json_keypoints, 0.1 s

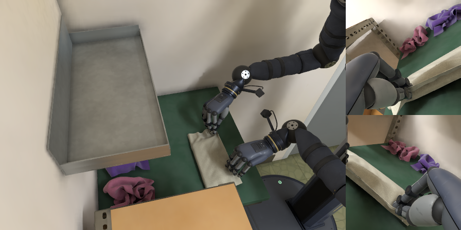R 409 -223 51, 24 34 -91, 90 26 34, 0, tips 15 44 124, 23 49 125, 7 45 124, -13 47 122, -28 49 109. L 410 -68 50, 47 3 -88, -88 -6 -47, 0, tips 16 -45 125, 23 -54 127, 4 -48 126, -13 -47 122, -28 -49 109. Camera 713 286 818, -18 -62 -76, -96 28 -1
{"right": {"points": [379.7, -264.6, 159.9, 399.9, -226.0, 47.6, 418.0, -220.9, 54.4], "thumb": [14.9, 44.4, 124.0], "index": [22.6, 48.6, 125.1], "middle": [6.7, 44.7, 124.0], "ring": [-12.6, 46.9, 122.0], "little": [-27.6, 48.7, 109.2]}, "left": {"points": [353.8, -71.6, 156.2, 401.0, -68.3, 45.5, 418.7, -67.1, 54.8], "thumb": [15.5, -44.5, 125.1], "index": [22.8, -54.4, 126.9], "middle": [3.8, -47.9, 125.9], "ring": [-12.7, -47.0, 121.7], "little": [-27.7, -49.0, 108.7]}}

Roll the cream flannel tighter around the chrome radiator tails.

{"right": {"points": [378.2, -262.4, 155.3, 399.1, -226.2, 42.4, 417.2, -221.1, 49.2], "thumb": [19.3, 77.6, 105.4], "index": [18.3, 29.3, 116.0], "middle": [5.1, 38.4, 120.2], "ring": [-12.6, 47.6, 122.0], "little": [-27.0, 49.2, 109.3]}, "left": {"points": [356.8, -68.7, 152.0, 402.0, -67.7, 40.4, 419.8, -67.3, 49.4], "thumb": [19.9, -82.4, 105.3], "index": [18.6, -29.2, 115.5], "middle": [5.1, -37.1, 119.9], "ring": [-12.7, -47.7, 121.7]}}
